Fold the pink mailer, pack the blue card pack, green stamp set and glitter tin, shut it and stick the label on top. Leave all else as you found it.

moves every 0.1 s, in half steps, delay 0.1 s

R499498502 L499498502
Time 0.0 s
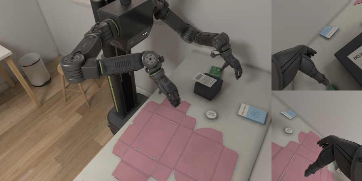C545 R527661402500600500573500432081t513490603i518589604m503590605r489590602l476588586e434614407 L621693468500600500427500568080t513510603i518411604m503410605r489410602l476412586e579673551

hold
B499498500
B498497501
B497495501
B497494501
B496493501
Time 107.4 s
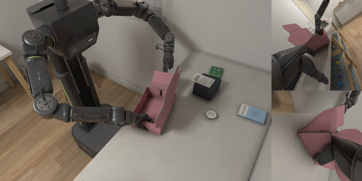C545 R500708396549580467548507587004t510531603i520547603m503548603r490550601l477548591e399646387 L534700493495594467516534593079t512507604i520415605m506415606r492466555l482468550e501636580

Lt500501499i500498499
Lt500507498i500491496m499494498r500500503l501500501
Lt499516492i499482490m499487494r499492526l500499515
Lt500521488i498481489m498479489r497459542l497479535
Lt500517487i498483488r498431531l492445531
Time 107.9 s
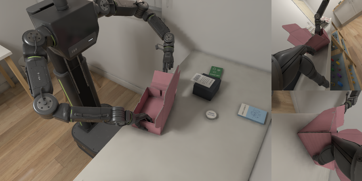C545 R500708396549580467548507587004t510531603i520547603m503548603r490550601l477548591e399646387 L534700493495594467516534593080t512521598i519399597m504402600r490459582l482466568e501636580

Lt501510491m499489492r499431506l493431506
Lm500494495l494448486
Lm500496496l499476483
Lr500495497l500492491
L494494483499500501500
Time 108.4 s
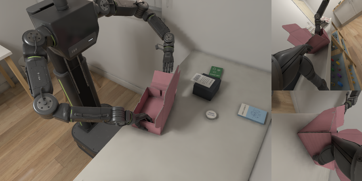C545 R500708396549580467548507587004t510531603i520547603m503548603r490550601l477548591e399646387 L534700493495594467516534593080t513531589i518390590m504390591r489390588l474396571e501636580

L481484458493502502500i500501501m500500501r500499500l501500501
L474470434492506503500t500497503m500500501r500504503l501502503
L473458420493508502500t500493505i500505503m500502501r500506505l501504505e519504471
L479454417494510500500t500487509i500508505m500505502r500506505
L483460421497512500500t500478511i500513507m500508503
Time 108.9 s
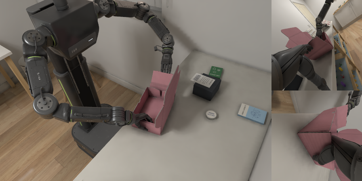C545 R500708396549580467548507587004t510531603i520547603m503548603r490550601l477548591e399646387 L529693479492593463520538590080t513525594i518394593m504392592r489394592l475398574e504637575

L487470428499514501500l501501501
L492476435500516500500t501479508i500511505m500506503r500502501l501502502
L494482442500516500500t500489503i500505502r500503502l501503502
L492488447499514499500t501485503i500508503m500505503r500504502l501503503
L493494452500512500500t500493501i500504502m500504503r500504503l500503503
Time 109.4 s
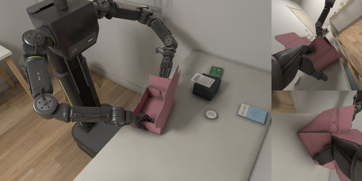C545 R500708396549580467548507587004t510531603i520547603m503548603r490550601l477548591e399646387 L527688465488592464530538587080t513498605i517408600m504401597r490398595l476402578e509641564

L493498455500510500500t501487500i500508503m500506503r500505503l500504503
L496500458500510500500t500496500i500504503m500504503r500504503l500505504
L494502459500510500500t500489499i500508503m500507503r500505503l500505504
L493504461500508500500t499491500i500511505m500511506r499508504l500507505
L490506461500506500500t500484499i500514504m500512505r499508503l500508505
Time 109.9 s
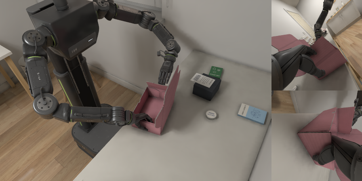C545 R500708396549580467548507587004t510531603i520547603m503548603r490550601l477548591e399646387 L525688455485592464537539585056t514483605i517419605m504411602r491408600l476409584e511644554

L489508465t500487498i500516502m500515503r499510502l500509505
L489510468500502500500t499519499i500495499m499503501r500505501e505504472
L489512474t499523499i500494498m499505500r500505500l500499500
L491512475t499519500i500490499m499500501r500506500l500502501
L492508482t500508499i500498498m500503500r500507500l501507503
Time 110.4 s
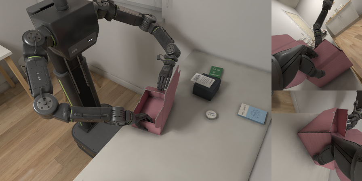C545 R500708396549580467548507587004t510531603i520547603m503548603r490550601l477548591e399646387 L523689449484592464538539584058t513494605i517425606m503423605r490419602l476415588e511645548

L494506489r500505500l501507503
hold
Ll500502501
Li500500501
L500502500t500499500r500501500l500501500
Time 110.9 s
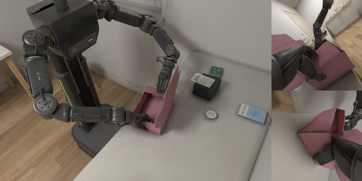C545 R500708396549580467548507587004t510531603i520547603m503548603r490550601l477548591e399646387 L522690447484592464538539584060t513497604i517424605m503425605r490424602l477423591e511645547

L497510492506500497500t500501500i500499501m500497501r500499500l500499500
L492522482514500494500i500499500l500498499
L489530476521500489500m501497501
L489532479524500489500t500499500i500501500r500501500l500500501
L494530486525500488500t500499500r500501500l500501501
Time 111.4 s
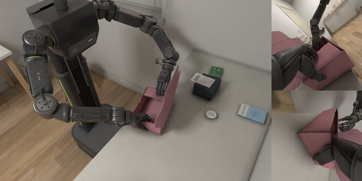C545 R500708396549580467548507587004t510531603i520547603m503548603r490550601l477548591e399646387 L521694444488596474540529587062t513498604i517423605m504423606r490423602l477422590e512644543

L497528492526500489500i501500500m500499500l500502501
L498526496528500488500t500497500i501500500r500502500l500502501
L500526497528500488500t500488500i500504500m499503500r500504500l500502501
L499524499529500486500t501478498i499510500m500506499r500504500l500503501
L500526500531500485500t501482498r500503500l500503500
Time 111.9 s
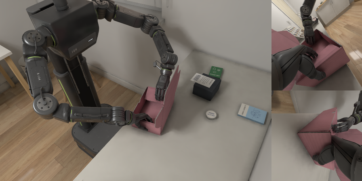C545 R500708396549580467548507587004t510531603i520547603m503548603r490550601l477548591e399646387 L521700444497600494541506591050t513489604i518427605m503425605r490427602l477425592e514641535

L500524500532500486500t501488499i500509500m500506500r500503500l500503500e507478457
L500526500532500486500t501487498i500509499m500506500r500507500l500506500
L501520501529500486500t501486498i500509499m500507500r500508500l500507500
L503516503524500489500t501483497i500508499m500507499r500507500l500507500
L504510504515500492500t501482496i500506499m500506499r500505500l500505500
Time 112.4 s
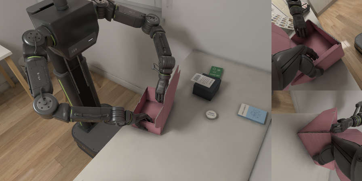C545 R500708396549580467548507587004t510531603i520547603m503548603r490550601l477548591e399646388 L522704445508598517541481589032t513481604i518438605m504435605r490436602l477434592e515637527

L503506503t501482495i500507499m500505499r500505500l500504500
L504506504504500498500t501482495i499507499m500505500l500504500
L504504504t501482495i499508499m500504500r500503500
L504504504503500500500t501482495i499509498m500504500r500503500l500503500
L506504505t501481494i500511498m500506499r500503500
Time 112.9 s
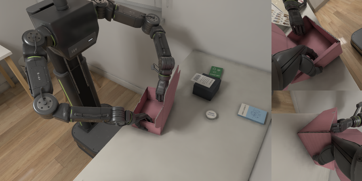C545 R500708396549580467548507587004t510531603i520547604m503548603r490550601l477548591e400646388 L522705446510597521540477589024t513476603i518440605m504439605r490440602l477440592e516637526

L506504505501500499500t501480493i500513497m500507498r500504499l500502500
L506504505501500499500t501479493i499514497m500508498r500505499l500502500
Lt501478492m500508498
Lt501477491i499515496m500509497l500502500
Lt501476490i499516495m500510497r500505499
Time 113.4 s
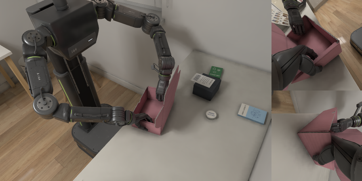C545 R500708396549580467548507587004t510531603i520547604m503548603r490550601l477548591e400646388 L523705447511597522540475588019t513473603i518442605m504441604r490442602l476442592e516636526

Lt502475490i499516496l500502500
L503504500t502475490i499515496m500508498r500505499
Lt502475489i500514495m500507498r500504499l501502500
Lt502475488i500515495m500507498r501504499l501503500
Lt502474487i500515494m500506498
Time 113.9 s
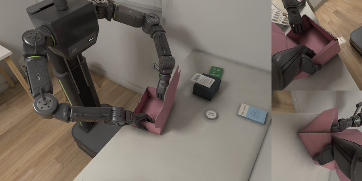C545 R500708396549580466548507587004t510531603i519547603m503548603r490550601l477548591e400646388 L523705448511597523540475588006t514468602i518449604m504448603r490448601l477445592e516636527

Lt502474486i499513495m500505498r500502500l500502500
Lt502473486i499513495m500505499r500502500l500502500
L497504494t502472485
L497504492t501480491i499509497m500503499
L497506492t500494498i499502499m500501499r500500499l500499500
L497506492t500499500i499500500r500500499l500499500
L497508492t500499499i500499500m500499500r500499500l500498500
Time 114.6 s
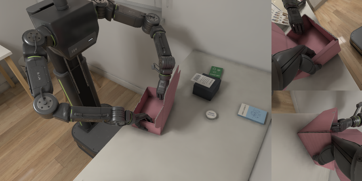C545 R500708396549580466548507587004t510531603i519547603m503548603r490550601l477548591e400646388 L523705447511597523540475588006t514470603i518451603m503451602r490450601l477448592e516636526

L497506492t500496499i501500500m500499500l500499500
L497506494500500500500t500496498i501499500m500498500r500499501
L497506494503500500500t500498498i500495500m500495500r500495501l500496500
L497508494507500498500t500503499i500493501m500493501r500492501l500492500
L497510494508500497500i499495501m500496502r500495500l500494500
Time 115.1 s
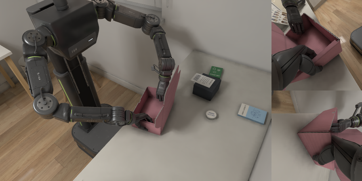C545 R500708396549580466548507587004t510531603i520547604m503548603r490550601l477548591e399646387 L523706446511596524540474588015t513475603i518448604m503447602r490447601l477445592e515637524

L498510496507500496500i500498501
L499508499506500497500t499502501i499500501m500500502r499503500l500504500
L499506501t499500501i500498501m500498501r499504501l500505500
Lt500491499i500502499m500499500
L500504503t502478494i500509497m500503498r500502500
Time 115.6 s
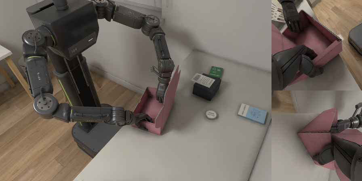C545 R500708396549580466548507587004t510531603i520547604m503548603r490550601l477548591e400646388 L523707446513595528539469587025t513481604i518444605m503443605r489446602l477444592e515637522

L500504503t502477493i499510497m500505498
L500504503t503472489i499512496m500507498
Lt503474487i499510496
Lt504472486i500512495m500507498r500502500l500503500
L497502497i500514495r500504500l500504500
